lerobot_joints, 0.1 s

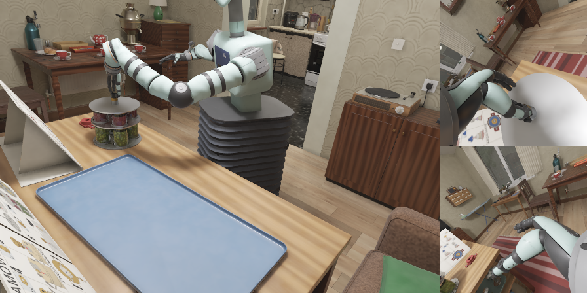R joints -49 28 53 139 109 -39 59, 273 -446 223, 72 63 -29, 63 -77 -11, 81, tips 13 -10 103, 18 89 104, 3 90 105. L joints 76 27 -33 76 106 -99 3, 577 5 207, 0 0 -100, -21 98 0, 56, tips 18 -6 105, 18 -75 106, 3 -76 105. Torso joints 193. Base. Camera 617 1276 607, -34 -82 -45, -94 34 8
{"right_j1.pos": -48.5, "right_j2.pos": 28.1, "right_j3.pos": 52.6, "right_j4.pos": 138.5, "right_j5.pos": 108.7, "right_j6.pos": -38.9, "right_j7.pos": 58.8, "right_grip.pos": 100, "right_thumb_x.pos": 12.6, "right_thumb_y.pos": -10.3, "right_thumb_z.pos": 103.3, "right_index_x.pos": 17.8, "right_index_y.pos": 89.0, "right_index_z.pos": 104.3, "right_middle_x.pos": 3.4, "right_middle_y.pos": 89.6, "right_middle_z.pos": 105.3, "left_j1.pos": 75.6, "left_j2.pos": 26.5, "left_j3.pos": -32.8, "left_j4.pos": 76.0, "left_j5.pos": 106.3, "left_j6.pos": -99.4, "left_j7.pos": 3.3, "left_grip.pos": 70, "left_thumb_x.pos": 17.7, "left_thumb_y.pos": -6.4, "left_thumb_z.pos": 105.0, "left_index_x.pos": 17.7, "left_index_y.pos": -75.1, "left_index_z.pos": 105.8, "left_middle_x.pos": 3.4, "left_middle_y.pos": -75.6, "left_middle_z.pos": 105.2, "t1.pos": 193.3, "forward.pos": 0.0, "left.pos": 0.0, "turn_left.pos": 0.0}

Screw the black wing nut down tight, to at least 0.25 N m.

{"right_j1.pos": -48.5, "right_j2.pos": 28.2, "right_j3.pos": 52.7, "right_j4.pos": 138.5, "right_j5.pos": 108.7, "right_j6.pos": -38.8, "right_j7.pos": 59.0, "right_grip.pos": 100, "right_thumb_x.pos": 12.6, "right_thumb_y.pos": -10.3, "right_thumb_z.pos": 103.3, "right_index_x.pos": 17.8, "right_index_y.pos": 89.0, "right_index_z.pos": 104.3, "right_middle_x.pos": 3.4, "right_middle_y.pos": 89.6, "right_middle_z.pos": 105.3, "left_j1.pos": 75.7, "left_j2.pos": 26.8, "left_j3.pos": -32.5, "left_j4.pos": 75.1, "left_j5.pos": 100.5, "left_j6.pos": -96.8, "left_j7.pos": 9.1, "left_grip.pos": 77, "left_thumb_x.pos": 15.2, "left_thumb_y.pos": -0.7, "left_thumb_z.pos": 104.0, "left_index_x.pos": 17.7, "left_index_y.pos": -74.9, "left_index_z.pos": 105.7, "left_middle_x.pos": 3.4, "left_middle_y.pos": -75.2, "left_middle_z.pos": 105.0, "t1.pos": 192.8, "forward.pos": 0.0, "left.pos": 0.1, "turn_left.pos": 0.0}
